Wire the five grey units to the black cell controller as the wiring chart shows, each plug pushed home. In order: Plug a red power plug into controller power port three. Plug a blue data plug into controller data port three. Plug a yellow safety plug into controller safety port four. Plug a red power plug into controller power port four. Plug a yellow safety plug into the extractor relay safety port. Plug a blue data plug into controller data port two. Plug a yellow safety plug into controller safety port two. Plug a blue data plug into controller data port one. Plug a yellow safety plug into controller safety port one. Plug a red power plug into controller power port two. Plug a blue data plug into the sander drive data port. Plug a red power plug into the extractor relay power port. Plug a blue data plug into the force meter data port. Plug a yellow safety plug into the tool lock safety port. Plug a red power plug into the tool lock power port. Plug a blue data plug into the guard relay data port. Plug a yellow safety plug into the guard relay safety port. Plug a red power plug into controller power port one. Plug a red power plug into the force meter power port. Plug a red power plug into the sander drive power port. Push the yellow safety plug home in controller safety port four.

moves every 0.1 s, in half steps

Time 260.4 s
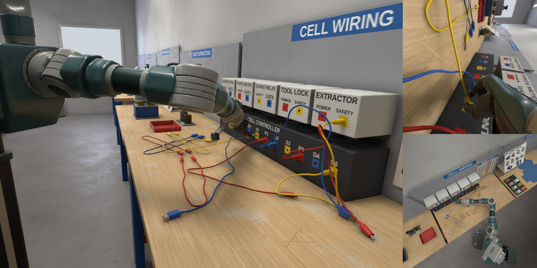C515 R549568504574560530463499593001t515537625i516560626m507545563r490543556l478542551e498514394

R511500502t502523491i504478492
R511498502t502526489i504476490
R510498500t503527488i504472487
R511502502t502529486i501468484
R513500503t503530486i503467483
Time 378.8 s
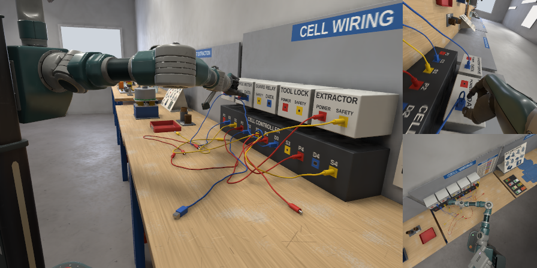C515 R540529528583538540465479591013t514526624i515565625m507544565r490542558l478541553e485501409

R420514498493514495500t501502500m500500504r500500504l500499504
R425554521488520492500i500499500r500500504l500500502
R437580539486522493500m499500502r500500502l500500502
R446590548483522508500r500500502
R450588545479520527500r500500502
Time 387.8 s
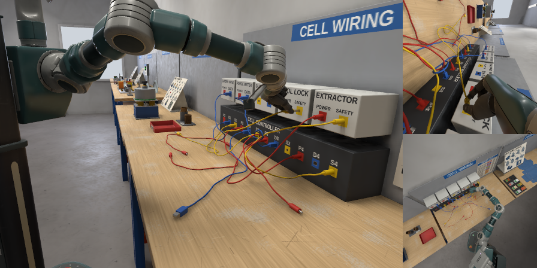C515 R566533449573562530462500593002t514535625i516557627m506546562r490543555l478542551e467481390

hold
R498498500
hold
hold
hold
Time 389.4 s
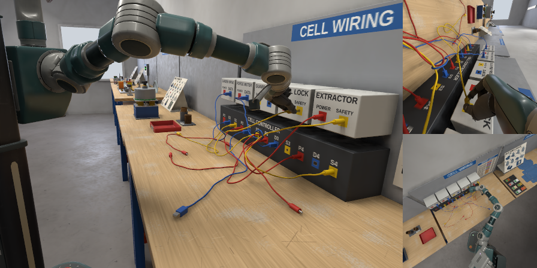C515 R569533450572562531461500592001t514535624i516558627m506546562r490543555l478542551e470483393

R509500506t502529488i506469485
R512500508t503532486i507466483
R514500507t503533484i506466482
R516500509t502532485
R518502511
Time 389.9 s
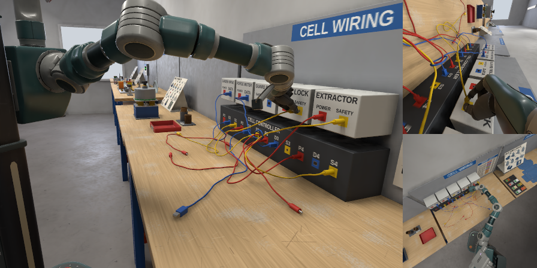C515 R571533451572562531461500592001t515536624i516557627m506546562r490543555l478542551e472484394

R516502509
R514500507
R512502508
hold
hold
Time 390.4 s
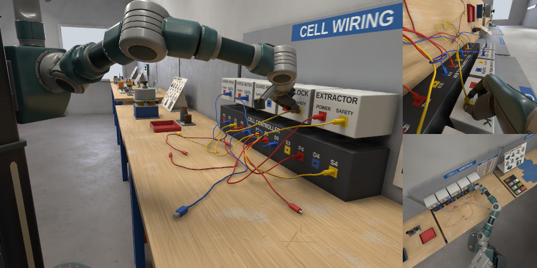C515 R572533451572562531461500592001t515536624i516558627m506546562r490543555l478542551e473485396

R503500504t501517494i503481493
R496500501t500499500i500499500
R495500503i499501500
Rt500499500i499501500
Rt500499499i499502499
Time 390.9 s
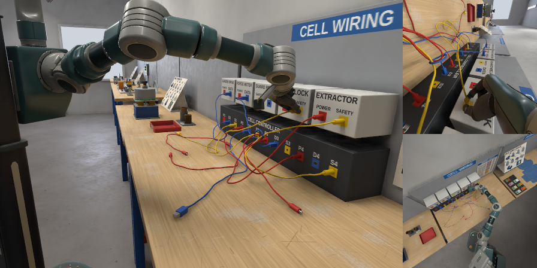C515 R572533452572562531461500592005t514533625i516559627m506546562r490543555l478542551e472484395

R492494502t500499499i500503499
R472476491500504500500t500494500i499508499m500499504r500499504l501498502
R445458481500512500500t501494500i499506499m500500505l500499502e451464461
R418462468500526500500t501496500i499503499m500499505r500498507l500499504e417446445
R403480456500540500500t500501500m500499507r500499504l501497504
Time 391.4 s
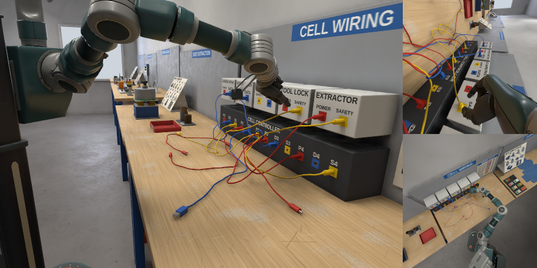C515 R559527446576562520474500597014t515527624i515566625m506545567r490541561l478541554e460476387

R417498435500552500500i500499500m500499504r500500502l501498505
R445506419502556500500t500502500m500501503r500500502
R478512411500558502500i500499500m500500502r500500502l500501503
R504514409500558502500m500500502l501500502
R518514411500558500500r500500502
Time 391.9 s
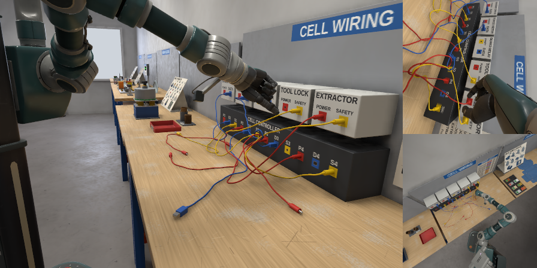C515 R551529422576562479527499596011t515529624i515565625m507544573r490541564l479539559e440463381

R523514414498558500500m500500502
R522528418498558500500
R522548428498560500500r500499501
R518576449500560500500
R512600471500558500500
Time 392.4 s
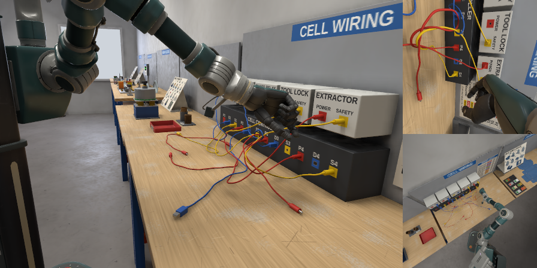C515 R556542401553562443574499567010t515529624i515565625m507544574r490540566l479539560e449460389

R507614486498554500500
R507616493498550500500
R505602495498534500500
R505580493498516500500
R503544493
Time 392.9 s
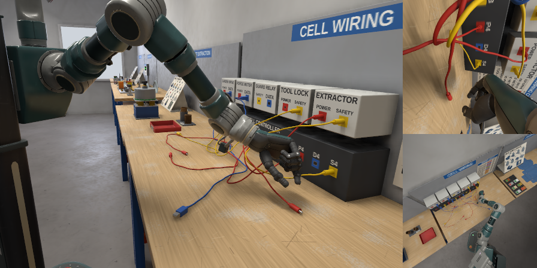C515 R557568397532561428591500541010t515529624i515565625m507544574r490540566l479539560e468476394

R500516498
hold
hold
R506522499500498500500
R511546494
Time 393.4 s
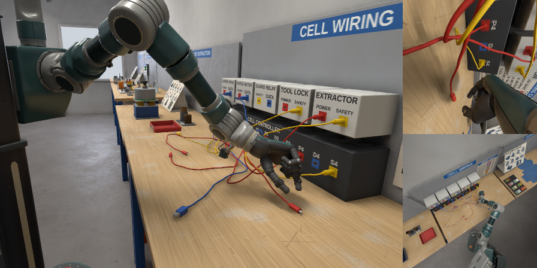C515 R558572396533561428591500541010t515529624i515565625m507544574r490540566l479539560e470479395

R509554496502496500500
R504548499
R500536500
R498524500
R498512502
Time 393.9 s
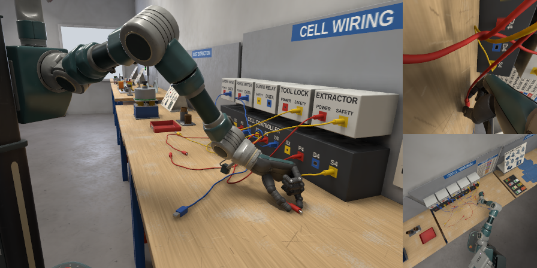C515 R559582395534562429590499543010t514529624i515565625m507544574r490540566l479539560e474486397

Rt501501500
Rt502505499i501495499m500500499r500500499l500500499
Rt502509498i501491498m500500497r500500497l500500497
Rt502513496i502487496
R496504501t503520493i504478492m500500497r500500497l501500497
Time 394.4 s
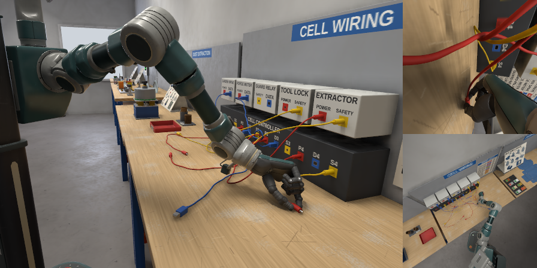C515 R560582395535561429590498543000t515537622i515561624m507544571r490540563l479539557e475487397

Rt503524490i505473488m500500497r500500497l501501497
Rt503521491m500500497r500500497
Rt503521491i505473488m500500497r500500497l500500498
R494504501t503521491m500500497r500500497l500500498
Rt503522490i505472487m500500497l500500498
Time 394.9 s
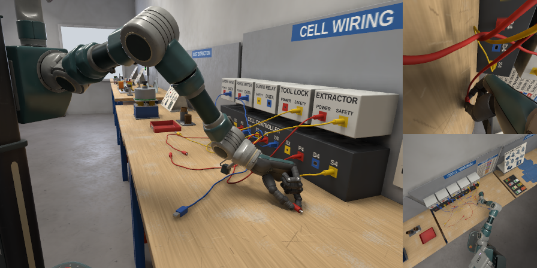C515 R560582395535562429590498543000t515539622i516560625m507544567r490540559l479540553e474487397

Rm500500497r500501498l500501498
hold
Ri505473487m500500497l500501499
Rm500501498r499501499l500501499
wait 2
R486468503500498502500r500502499
